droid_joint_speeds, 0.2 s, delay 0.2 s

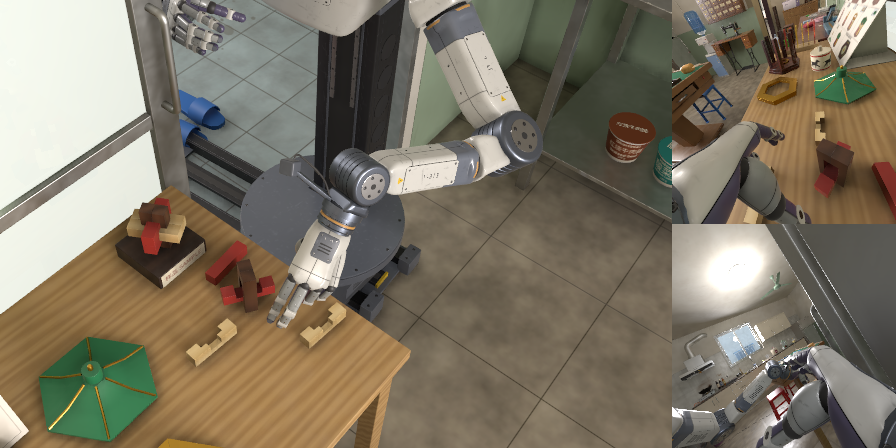R joints 1 25 -13 143 85 -47 31, 321 -2 280, -29 94 -15, 86 33 39, 96, tips 15 -12 123, 21 106 124, 4 106 125, -13 107 122, -28 104 102. L joints 23 52 -19 106 41 -67 55, 589 333 76, 15 -31 -94, -93 -37 -2, 96, tips 15 12 123, 24 -106 124, 6 -106 125, -10 -41 66, -21 -39 59. Torso joints 639. Camera 1147 766 1089, -54 -34 -77, -58 82 5

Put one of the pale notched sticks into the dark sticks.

[0.00, 0.00, 0.00, 0.00, 0.00, 0.00, 0.00, 0.00, 0.000, 0.000, 0.000, 0.000, 0.000, 0.000, 0.000, 0.000, 0.000, 0.000, 0.000, 0.000, 0.000, 0.000, 0.000, 0.08, 0.17, -0.05, -0.44, 0.85, 0.18, -1.24, 0.00, 0.000, 0.000, 0.000, 0.000, 0.000, 0.000, 0.000, 0.000, 0.000, 0.000, 0.000, 0.000, 0.000, 0.000, 0.000, 0.000]
